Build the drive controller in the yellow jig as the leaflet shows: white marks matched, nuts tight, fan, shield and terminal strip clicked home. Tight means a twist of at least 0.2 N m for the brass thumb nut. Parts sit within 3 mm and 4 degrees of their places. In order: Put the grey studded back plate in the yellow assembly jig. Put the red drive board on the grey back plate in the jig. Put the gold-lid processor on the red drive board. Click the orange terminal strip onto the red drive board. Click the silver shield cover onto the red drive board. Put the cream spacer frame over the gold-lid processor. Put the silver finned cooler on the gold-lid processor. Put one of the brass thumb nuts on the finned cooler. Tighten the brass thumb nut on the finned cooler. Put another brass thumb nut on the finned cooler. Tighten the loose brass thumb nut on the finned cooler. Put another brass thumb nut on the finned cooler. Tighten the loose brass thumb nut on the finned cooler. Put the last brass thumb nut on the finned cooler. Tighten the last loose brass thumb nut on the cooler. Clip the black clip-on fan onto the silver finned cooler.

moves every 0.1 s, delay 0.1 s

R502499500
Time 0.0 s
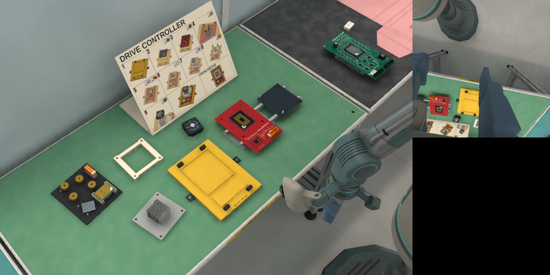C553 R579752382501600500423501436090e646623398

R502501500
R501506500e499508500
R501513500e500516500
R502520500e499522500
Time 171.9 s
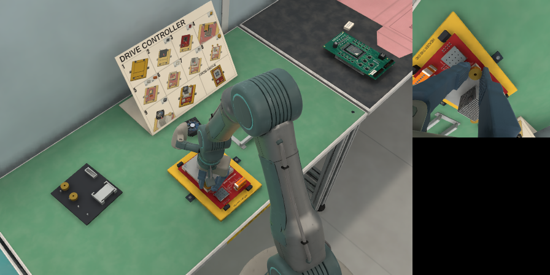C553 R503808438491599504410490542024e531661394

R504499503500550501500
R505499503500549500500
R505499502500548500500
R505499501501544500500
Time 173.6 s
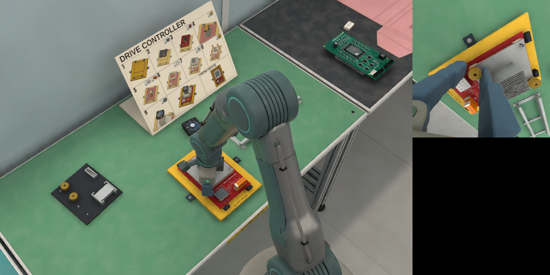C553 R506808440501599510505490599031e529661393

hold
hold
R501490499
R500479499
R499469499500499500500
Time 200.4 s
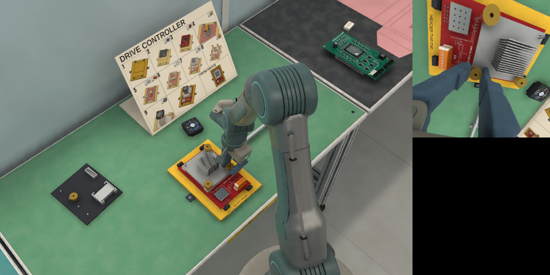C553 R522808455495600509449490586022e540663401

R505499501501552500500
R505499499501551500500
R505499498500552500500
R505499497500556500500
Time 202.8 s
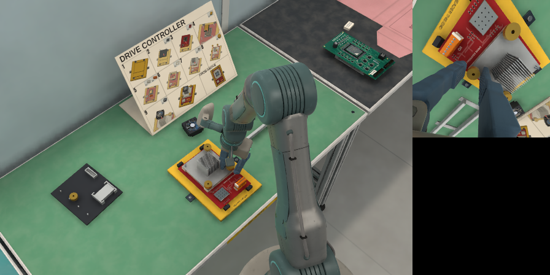C553 R519808453491600502402490516031e540664402

R501499491500441501500
R503499491500441500500
R504498492500441500500
R505498493500441500500
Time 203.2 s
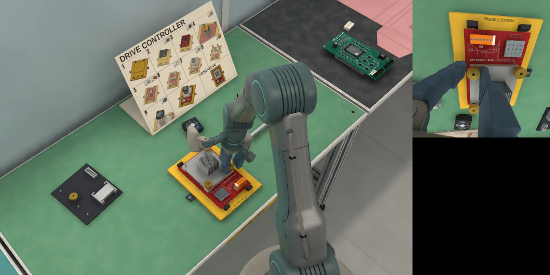C553 R520808450492599494426490434031e540665403

R507499494500441499500
R508499496500441499500
R507499498499452499469
R504499501499475499500
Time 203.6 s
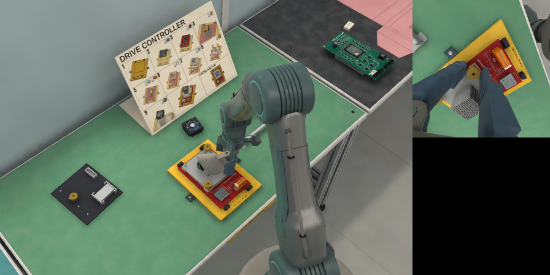C553 R523808449499599490498490401029e539665404

R500500501500505500500
R496499500500535500500
R494499501500553500500
R494499502500559500500
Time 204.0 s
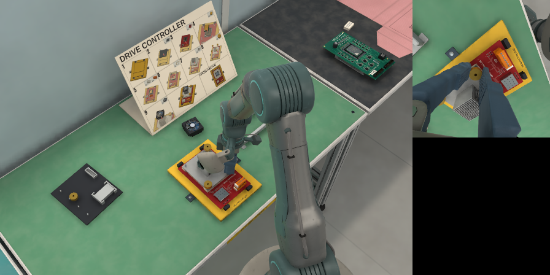C553 R522808450496599490461489408022e540665404

R495499503500560501500
R496499504500559501500
R497499505500559501500
R498499506500559501500
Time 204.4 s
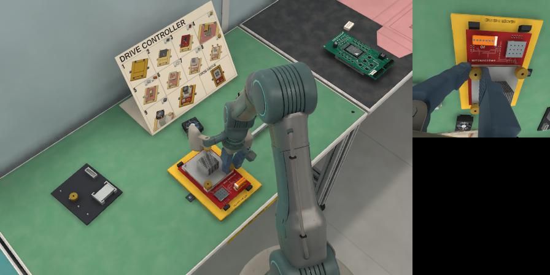C553 R520808452490599497404490473022e541664403

R499499506500559501500
R501499506501557501500
R502499505501556501500
R503499504500554501500
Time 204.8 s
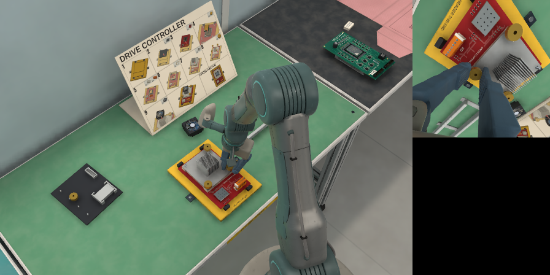C553 R521808454492599506417490555022e541664402

R504499503500552501500
R504499502501551500500
R505499501501551500500
R505499500500552501500
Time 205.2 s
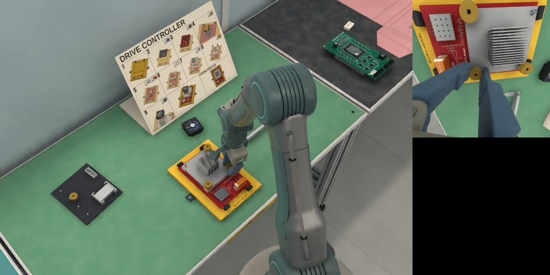C553 R523808456498599510480490597022e539663401

R505499499500552501500
R505499498500553500500
R505499496500556500500
R505499497500547500510
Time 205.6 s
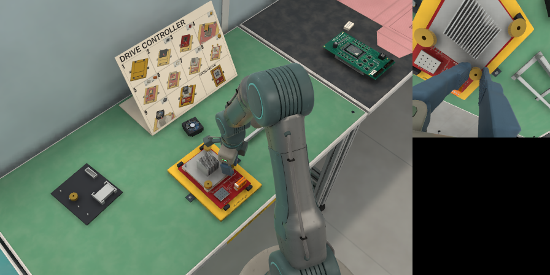C553 R525808455506599509556490582022e538664401

R504499499500525500509
R501499501500496500500
R498499502500466499500
R494499503500448499500
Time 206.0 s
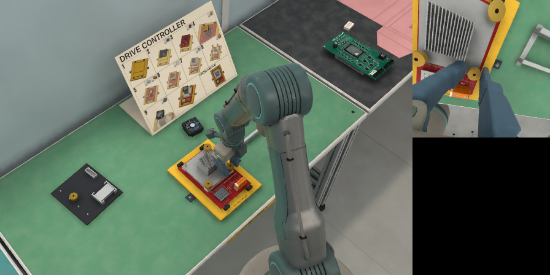C553 R525808456506599509556489582031e538664401

R493498502500444500500
R493498500500446500500
R493499498501447500500
R493499497501448500500
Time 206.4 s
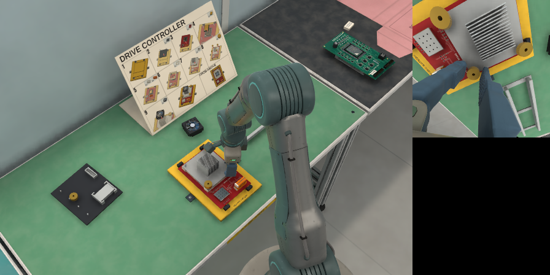C553 R522808457498599510478490597031e539664401

R494499496500447500500
R494498494500447500500
R495499493500446500500
R496499492500444500500
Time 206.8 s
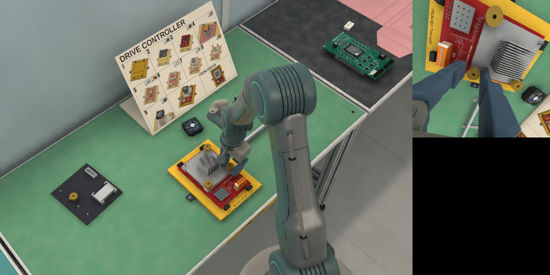C553 R520808455492600506415490552031e540664402

R497499491500442501500
R499499490500441500500
R502499491500441500500
R503499491500441500500
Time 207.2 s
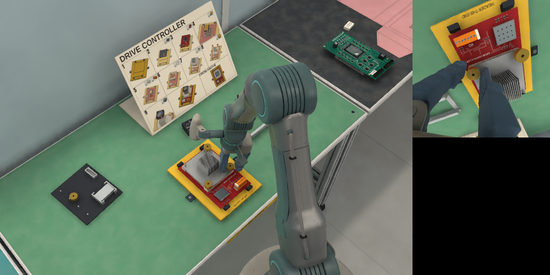C553 R519808451490600497406490468031e540664403

R505498492500441500500
R506498493500441499500
R507499495499441499500
R507499496499441499500
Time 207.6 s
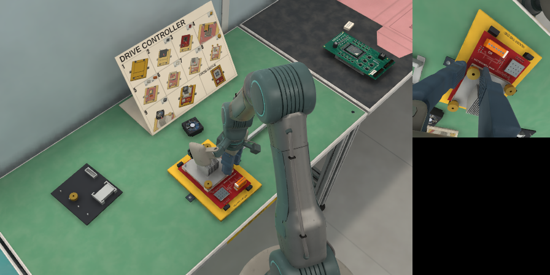C553 R522808449496599491466490407031e540665404

R506499498500456499500
R503499498500480500500
hold
hold
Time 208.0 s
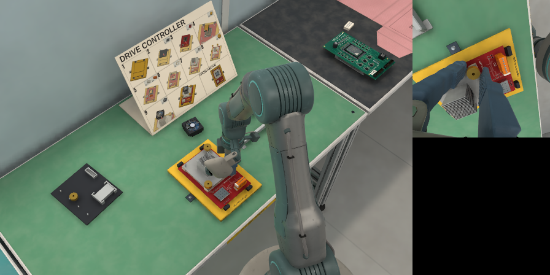C553 R523808448500599490505490401031e539665404

R500499499500501499469
R500499501
R499499502500504500500
R497499501500525501500
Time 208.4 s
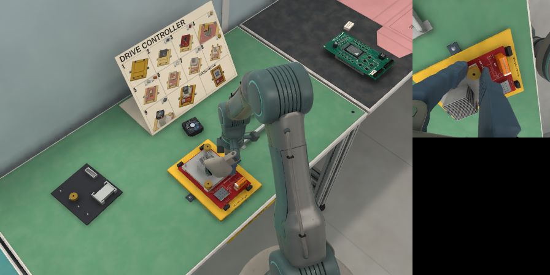C553 R523808449500599489502489401023e539666404

R495499501500547501500
R494499502500557500500
R494499503500559500500
R495499504501560501500
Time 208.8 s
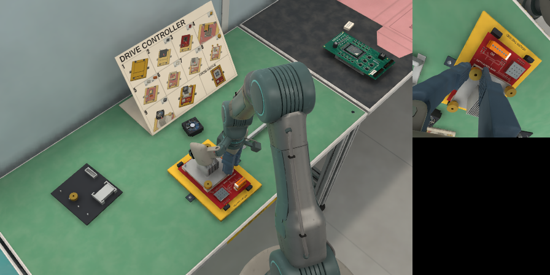C553 R521808450493599492432489428022e540665404

R496499505501559501500
R498499505500559501500
R499499506500559501500
R500499505500558501500
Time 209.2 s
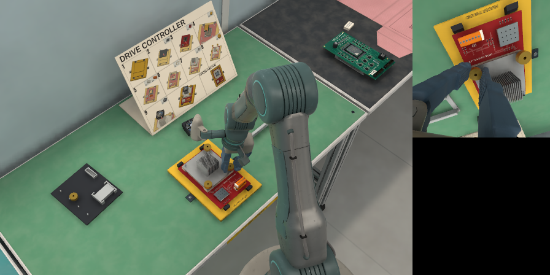C553 R520808453490599501401490508022e541664403

R502499505500556501500
R503499504500554501500
R503499503500553500500
R504499503501552500500
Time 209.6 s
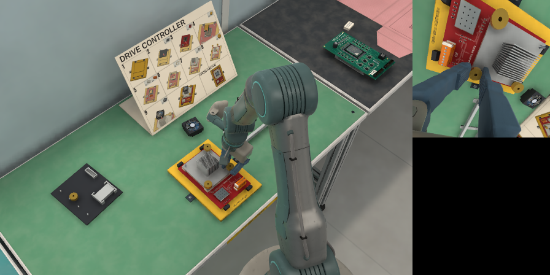C553 R521808455494600508438490578022e540663402

R505499502501552500500
R505499501500552501500
R505499499500551501500
R505499498500552500500
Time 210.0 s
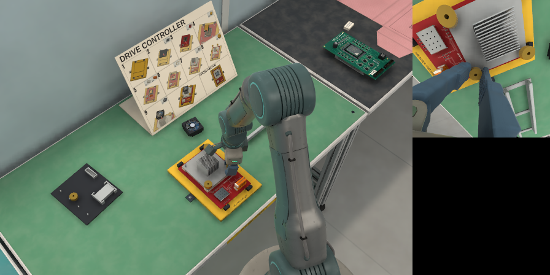C553 R524808456501599510511490599022e539663401

R505499497500555500500
R505499496500554500510
R504499498500534500509
R502499500500508500500
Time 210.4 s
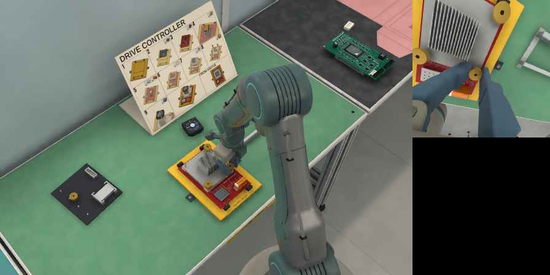C553 R526808455507599507572490569032e538664402

R499498502500477500500
R496498503500453499500
R494498502500445499500
R492499500500445500500
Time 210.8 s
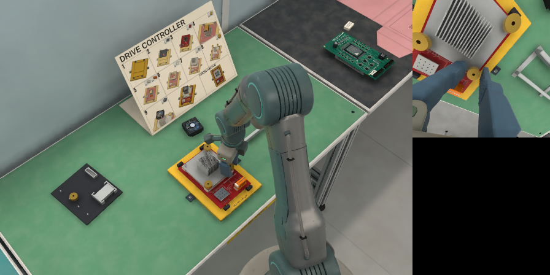C553 R524808456503599510525490596031e539664401

R492499499501446500500
R493499498501448500500
R494498496500448500500
R494498495500447500500
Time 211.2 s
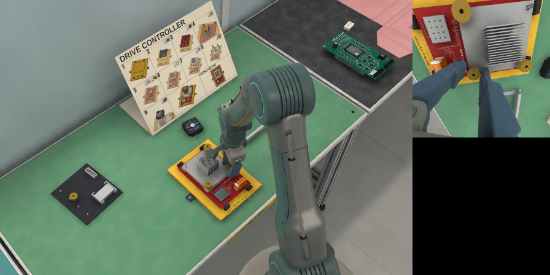C553 R521808456495600509449490586031e540664402

R494499494500446501500
R496499492500445501500
R497499492500443500500
R499499491500442500500
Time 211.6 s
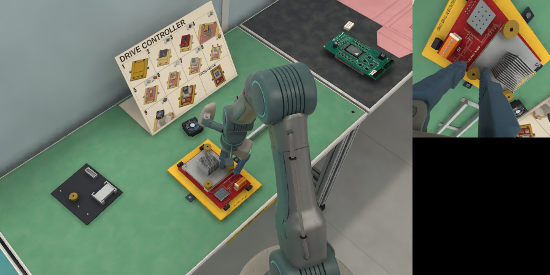C553 R519808453490599502403490520031e540664402

R500499491500448500469
R502499495500470500500
R503499499500497500500
R502499503500524501500
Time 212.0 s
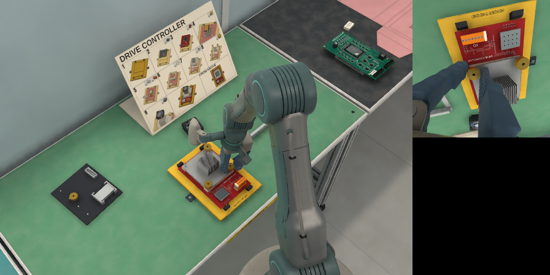C553 R520808452490599497404490475024e541665403

R501498504500541501500
R501498505500548500500
R502498504500549500500
R502498503500549500500
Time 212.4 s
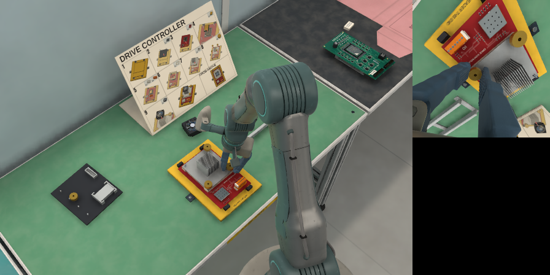C553 R520809454491599504409490540023e541664402

R503498503500548501500
R504498502501548501500
R504498502501549500500
R504498501500549500500
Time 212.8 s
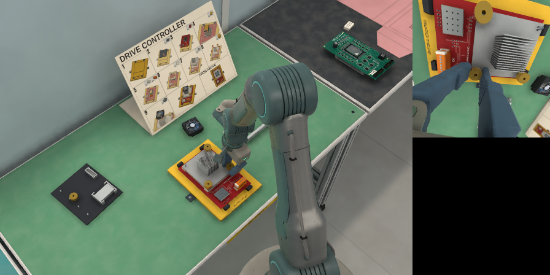C553 R522808455495599510459489590022e540663401

R504498500500547500500
R504498500500541500500
R503498499500532500500
R502499499500518500500
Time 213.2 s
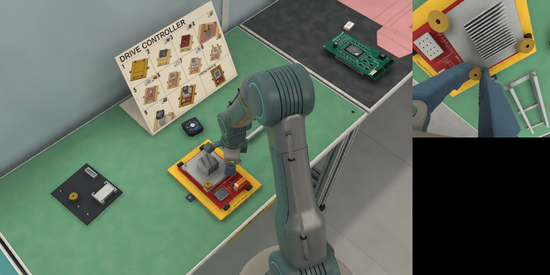C553 R524808456502599510516490598023e539663401

hold
hold
R500499499501507500500
R501499499501511500500
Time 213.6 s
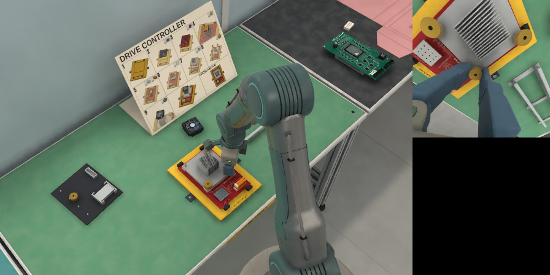C553 R524808456503599510523490597023e539664401

R501499499501509500500
hold
R500499499500502500500
hold
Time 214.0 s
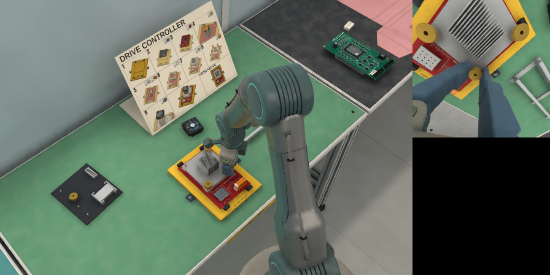C553 R524808456503599510530490595023e538664401

hold
R501499498500517501500
R503499498500531501500
R503499497500524500500
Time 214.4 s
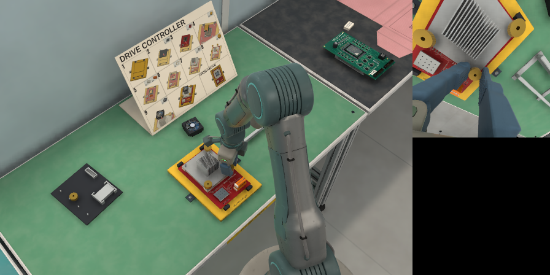C553 R525808455505600509551490586024e538664401

R501499498
hold
hold
R501499500501500500510
R501499501501497500507
